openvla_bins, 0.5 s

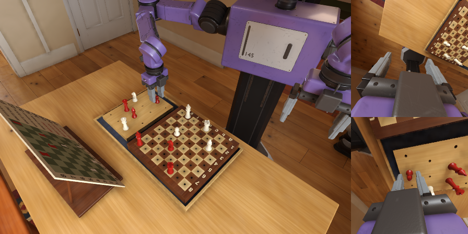R -77 -85 882, 0 69 73, -70 52 -49, 35. L 307 14 498, 0 69 72, -87 -36 34, 94. Camera 640, 0 -69 -72

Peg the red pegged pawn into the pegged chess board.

128 133 134 128 128 128 95 128 128 128 128 128 128 255
